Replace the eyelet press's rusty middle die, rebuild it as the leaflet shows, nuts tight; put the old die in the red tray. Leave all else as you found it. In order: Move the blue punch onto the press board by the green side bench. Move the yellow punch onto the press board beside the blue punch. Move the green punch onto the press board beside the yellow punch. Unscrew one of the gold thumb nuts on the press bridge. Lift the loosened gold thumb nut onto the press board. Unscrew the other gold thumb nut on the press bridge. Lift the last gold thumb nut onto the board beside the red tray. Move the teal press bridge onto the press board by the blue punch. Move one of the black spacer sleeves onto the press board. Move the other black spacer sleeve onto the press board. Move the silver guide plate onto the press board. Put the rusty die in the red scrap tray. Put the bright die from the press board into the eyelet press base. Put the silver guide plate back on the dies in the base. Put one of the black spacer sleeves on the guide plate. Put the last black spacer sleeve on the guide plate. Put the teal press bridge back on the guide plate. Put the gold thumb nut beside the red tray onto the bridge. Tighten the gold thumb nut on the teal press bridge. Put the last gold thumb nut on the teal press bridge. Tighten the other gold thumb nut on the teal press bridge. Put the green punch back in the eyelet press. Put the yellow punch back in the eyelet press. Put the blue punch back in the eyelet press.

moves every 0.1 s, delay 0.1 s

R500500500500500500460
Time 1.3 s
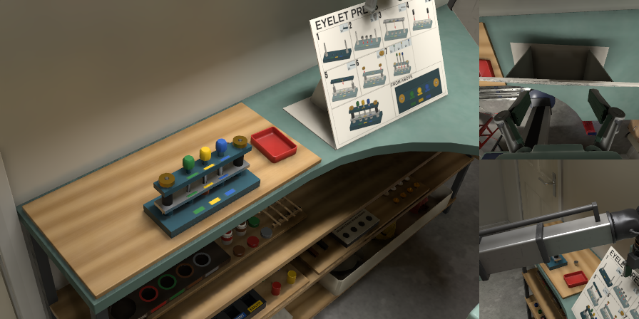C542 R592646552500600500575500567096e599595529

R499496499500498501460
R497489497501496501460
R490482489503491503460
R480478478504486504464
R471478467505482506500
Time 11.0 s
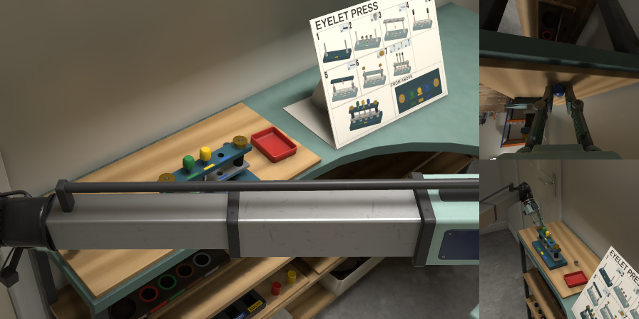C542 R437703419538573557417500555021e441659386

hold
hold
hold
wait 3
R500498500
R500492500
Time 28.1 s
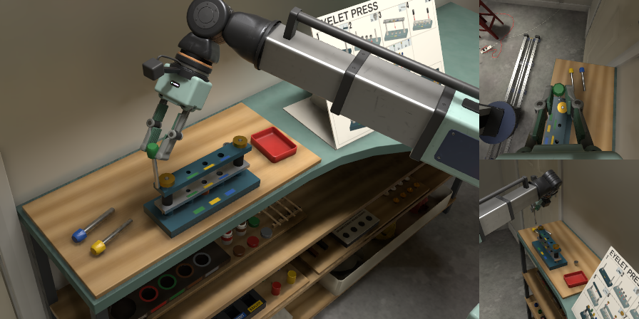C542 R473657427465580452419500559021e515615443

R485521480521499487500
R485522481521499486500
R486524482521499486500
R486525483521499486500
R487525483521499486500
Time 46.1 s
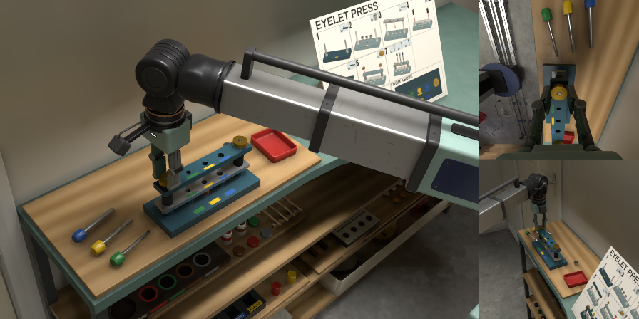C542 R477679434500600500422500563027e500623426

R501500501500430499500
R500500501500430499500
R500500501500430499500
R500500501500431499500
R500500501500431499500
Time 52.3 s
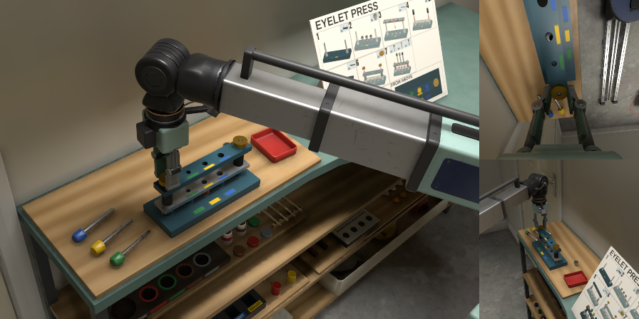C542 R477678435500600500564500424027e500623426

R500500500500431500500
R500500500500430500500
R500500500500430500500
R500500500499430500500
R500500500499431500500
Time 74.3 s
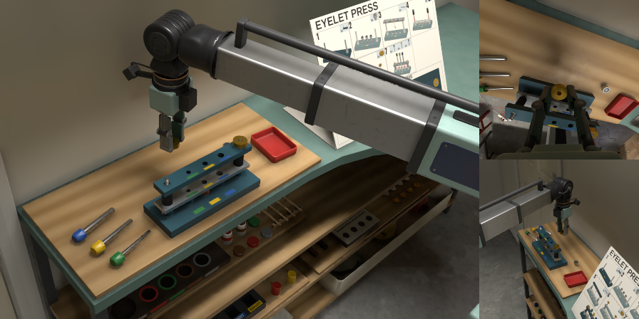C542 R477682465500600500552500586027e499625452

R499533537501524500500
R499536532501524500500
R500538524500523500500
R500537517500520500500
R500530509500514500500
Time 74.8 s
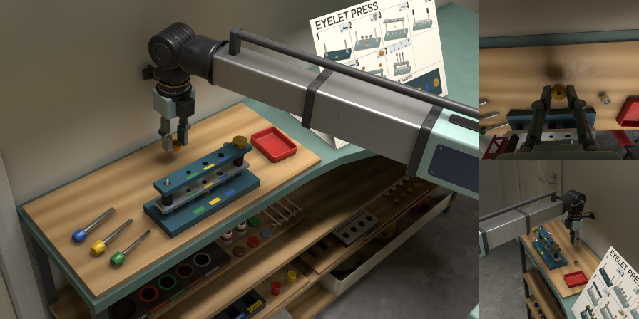C542 R477696478501600500577500564027e498637465

R500522504
R500513502
hold
R500502500500501500500
hold
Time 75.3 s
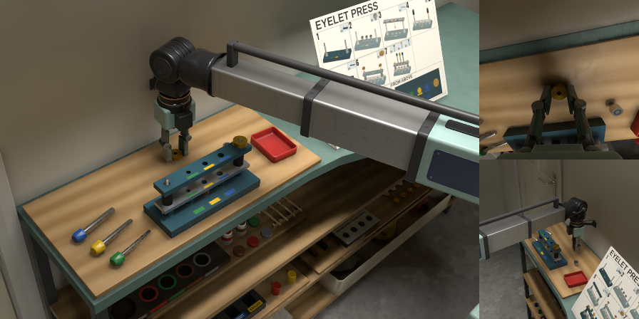C542 R477703480501600500583499556027e498645467

hold
R500500500
R500500500500500500513
hold
hold
hold
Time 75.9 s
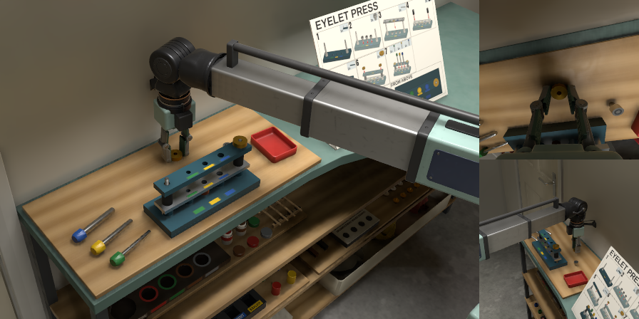C542 R477703480501600500583499556039e498645467

R500496500
R500489500
R501480500500504500500
R503473499500510500500
R506467497500516500500
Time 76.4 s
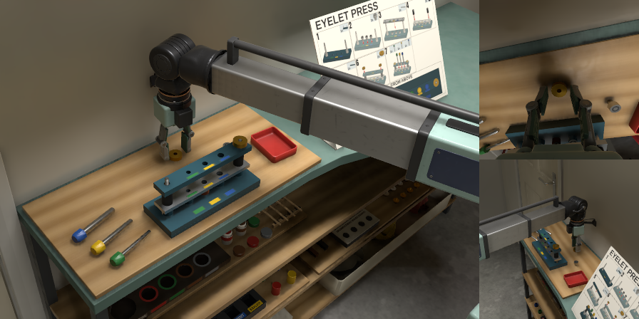C542 R477700480501600500584499555040e498642467

R511464495500521500500
R516463493500524500500
R522463491500525500500
R526465490500525500500
R529468488500526500500
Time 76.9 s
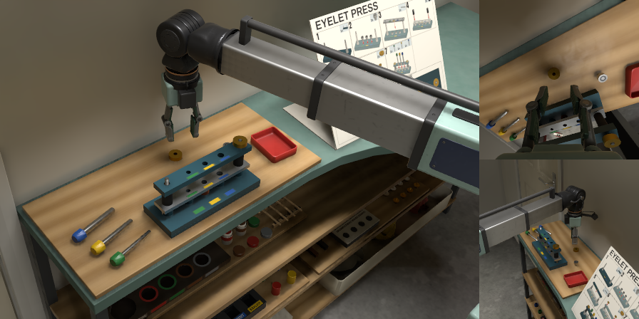C542 R481686478500600500596500529040e503630465

R531471487500526500500
R534474486500526500500
R536477485500525500500
R537479485500525500500
R537483484500525500500
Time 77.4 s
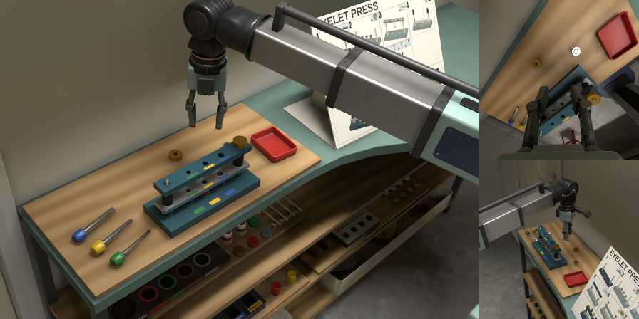C542 R494674472500600500600500493040e515620459

R537487484500525499500
R533493486500522499500
R526500489500517499500
R516503494500511500500
R508503497
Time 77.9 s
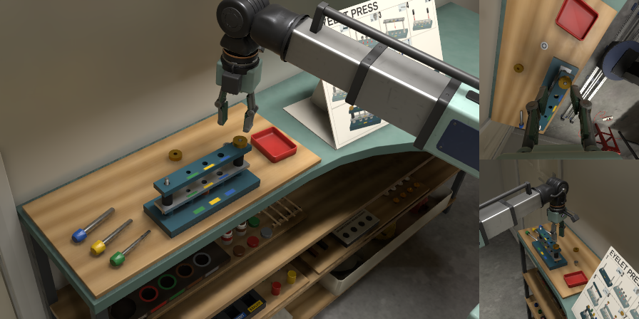C542 R508669465501600500592500461040e529616452

hold
hold
hold
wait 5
R500509499
R501518499
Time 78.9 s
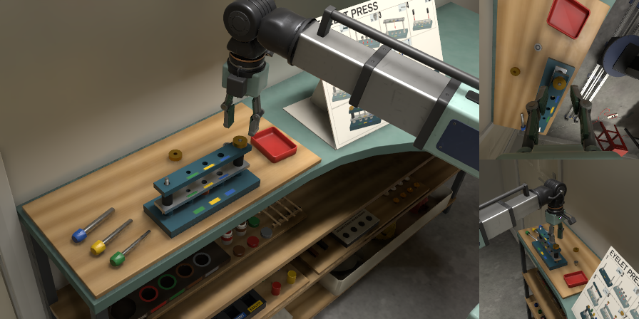C542 R510670465500600500590500457040e531616451

R501525499
R501525500
R500518500
hold
R500504500
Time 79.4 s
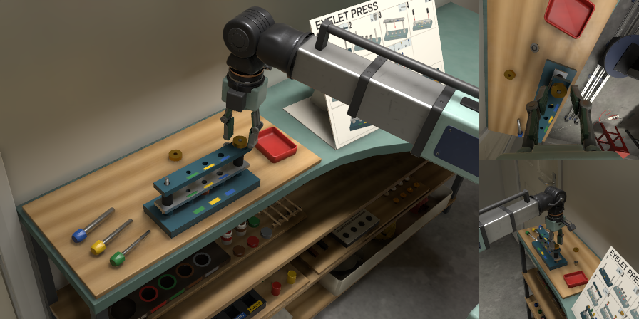C542 R510678464500600500590500457040e531623451

hold
hold
hold
R500500500500500500478
hold
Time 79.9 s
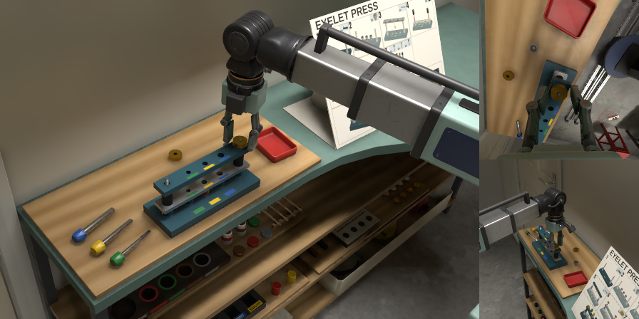C542 R510679464500600500590500457040e531624451

hold
hold
hold
hold
R500500500500489500500
R500500500500468500500
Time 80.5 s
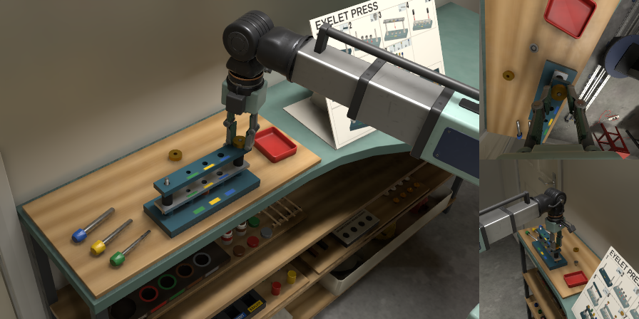C542 R510679464500600500590500457027e531624451

R500500500500448500500
R500500500500436500500
R500499500500431500500
R500499500500430500500
R500499500500430500500
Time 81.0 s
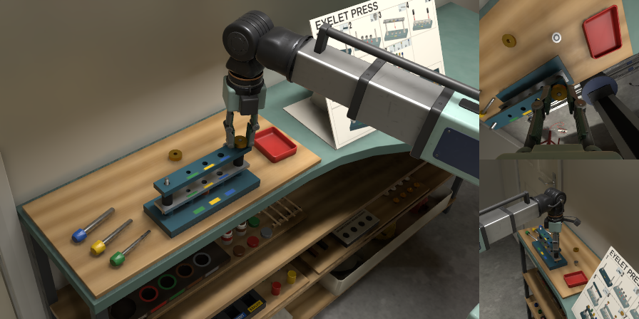C542 R510679464500600500595500531027e531624451

R500499500500430500500
R501499500500430500500
R501499500500429500500
R501499500500429500500
R501499500500429500500
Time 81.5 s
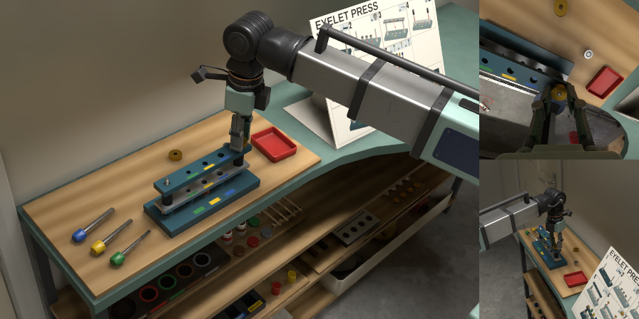C542 R510679464500600500526500596027e531624451

R501499500500430500500
R501499500500430499500
R501499500500430499500
R501499501500430499500
R501499501500430499500
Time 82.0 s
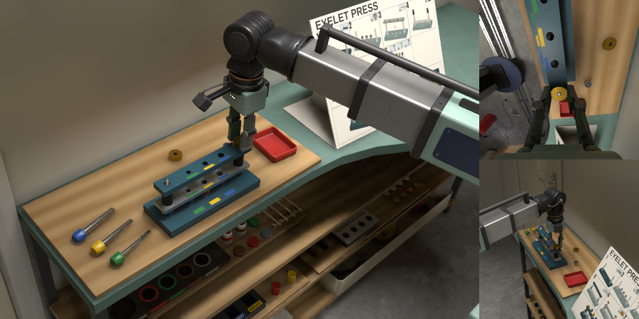C542 R510679464500600500434500575027e531624451

R501499501500430499500
R500499501500429499500
R500499501500429499500
R500499501500429500500
R500499501500430500500
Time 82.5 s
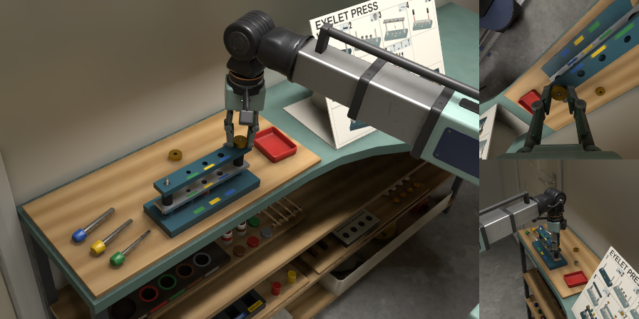C542 R510679464500600500401500485027e531624451

R500499501500442500500
R500499501500463500500
hold
hold
R500499501500498500500
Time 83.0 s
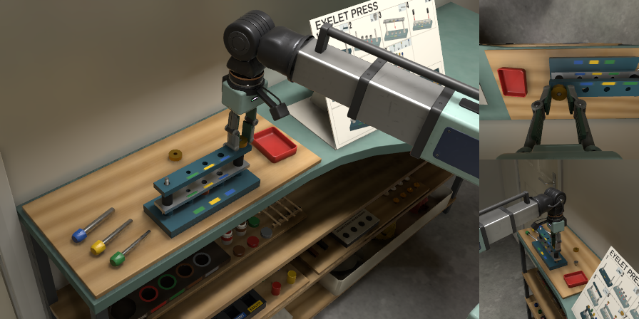C542 R510679464500600500428500431027e531624451

hold
hold
R500499501500500500511
hold
hold
R500500500
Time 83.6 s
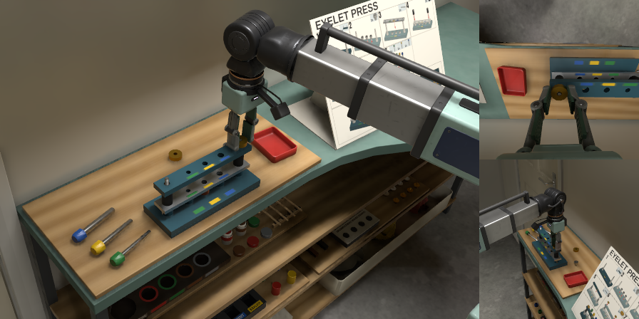C542 R510679465500600500429500430037e531624451

R500501499500504500500
R500500500500522500500
R500500500500543500500
R500500500500559500500
R500500500500566500500
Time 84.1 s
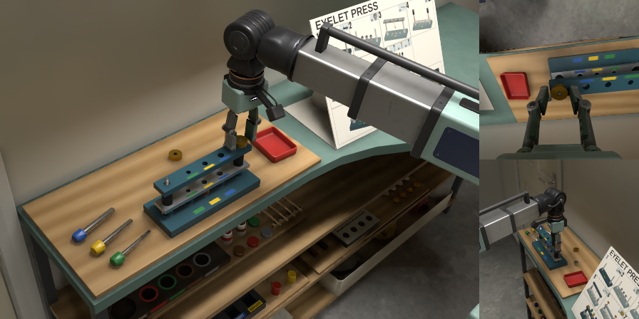C542 R510679465500600500416500445038e531624451

R500500500500568500500
R500500500500569500500
R500500500500570500500
R500500500500570500500
R500500500500570500500
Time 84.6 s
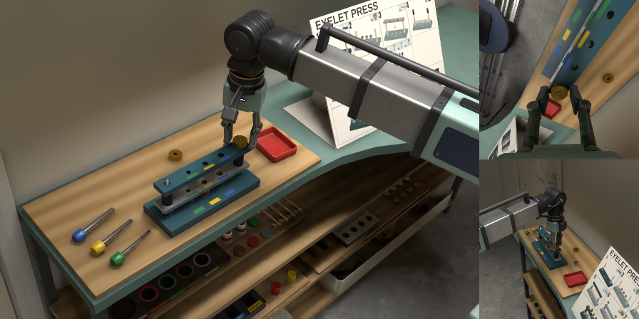C542 R510679464500600500407500536038e531624451

R500500500500570500500
R500500500500569500500
R500500500500569500500
R500500500500569500500
R500500500500570500500
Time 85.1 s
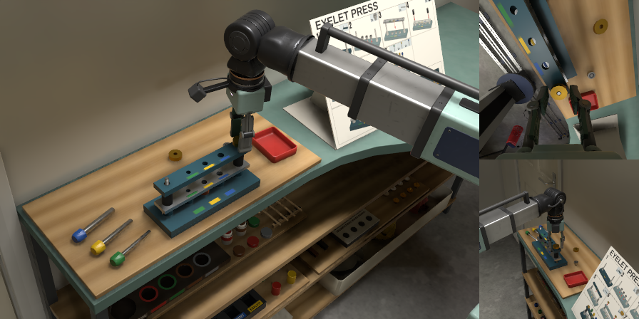C542 R510679465500600500479500598038e531624451

R500500500500570500500
R500500500500570500500
R500500500500569500500
R500500500500569500500
R500500500500570500500
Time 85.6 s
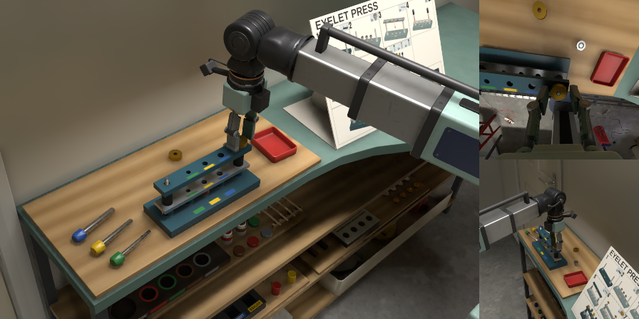C542 R510679464500600500569500572038e531624451

R500500500500570500500
R500500500500570500500
R500500500500569500500
R500500500500569500500
R500500500500569500500
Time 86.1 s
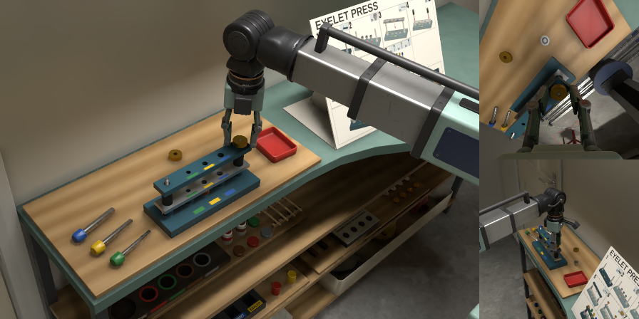C542 R510679465501600500598500482038e531624451

R500500500500570501500
R500500500500570501500
R500500500500570500500
R500500500500566500500
R500500500500548500500
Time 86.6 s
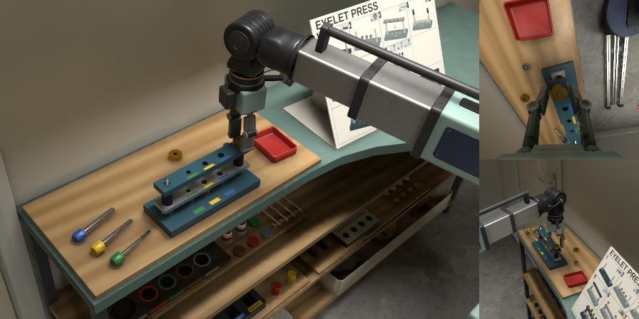C542 R510679464500600500540500408038e531624451

hold
hold
hold
R500500500500501500500
hold
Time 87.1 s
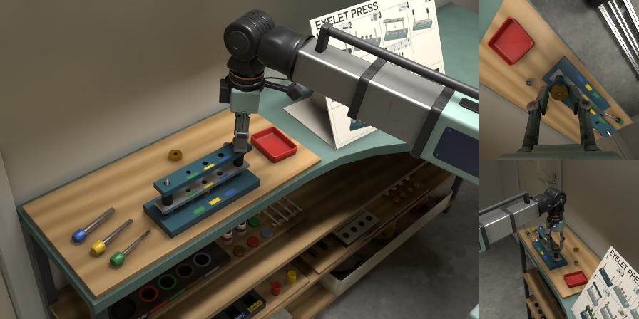C542 R510679464500600500499500400038e531624451

hold
R500500500500500500480
hold
hold
hold
hold
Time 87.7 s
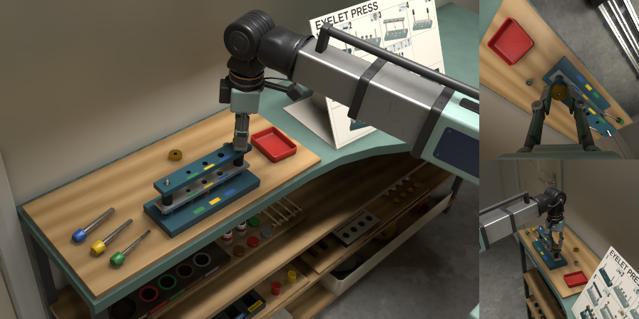C542 R510679464500600500499500400027e531624451

hold
R499500500500488500500
R499500500500467500500
R499500500500448500500
R500500500500437500500
